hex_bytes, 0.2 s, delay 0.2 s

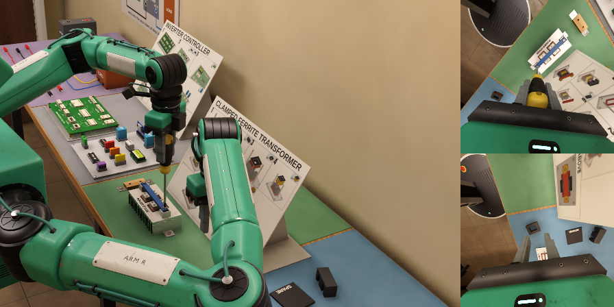R 6 741 1020, -1 100 1, 87 0 50, 30. L -114 703 1238, 0 100 0, 43 0 90, 31. Camera 922, 3 49 87, 100 -6 0

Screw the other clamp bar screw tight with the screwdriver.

801800800800800800BAA80880B8028097FA24FFFF
